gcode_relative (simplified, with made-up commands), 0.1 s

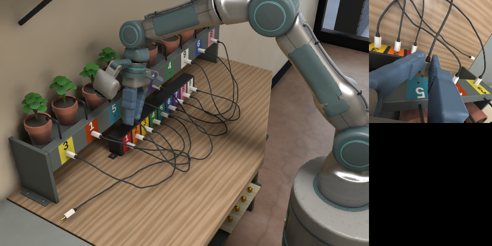R 636 168 142, -2 30 -95, 0 95 30, 12. Base. Camera -8 1009 886, 39 -71 -58, -87 -49 1

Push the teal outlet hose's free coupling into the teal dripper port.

G91 G1 X0.9 Y-0.1 Z-0.7 A0.1 B-0.1 C-0.3 S0.0
